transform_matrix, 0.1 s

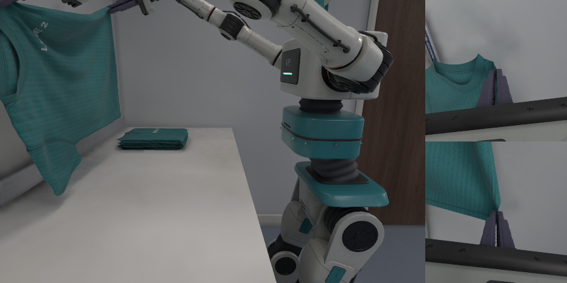R 799 -357 634, 94 0 -34, 34 0 94, 4. L 799 262 537, 93 0 -37, 37 0 93, 5. Base. Camera 369 856 399, 1 -97 -26, -100 -1 1
right matrix: 0.005 0.341 0.940 0.799 1.000 0.000 -0.005 -0.357 -0.001 0.940 -0.341 0.634; gripper: 0.004
left matrix: -0.003 0.372 0.928 0.799 1.000 0.001 0.003 0.262 0.000 0.928 -0.372 0.537; gripper: 0.005
base: 0.000 0.000 0.000

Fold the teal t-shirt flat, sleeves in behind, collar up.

right matrix: 0.005 0.340 0.941 0.799 1.000 0.000 -0.006 -0.357 -0.002 0.941 -0.340 0.635; gripper: 0.001
left matrix: -0.004 0.371 0.929 0.799 1.000 0.002 0.003 0.263 0.000 0.929 -0.371 0.537; gripper: 0.002
